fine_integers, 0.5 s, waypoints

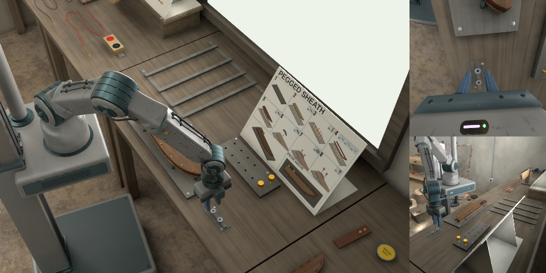R 436 -360 853, 0 0 -100, 98 22 0, 30. Base. Camera 106 -1191 2190, 23 62 -75, 94 -35 -1
43605,-36026,85260,19610,24532,54,2996,0,0,0

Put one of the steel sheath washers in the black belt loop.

43721,-36284,84260,19612,24547,-59,2996,5,0,-2
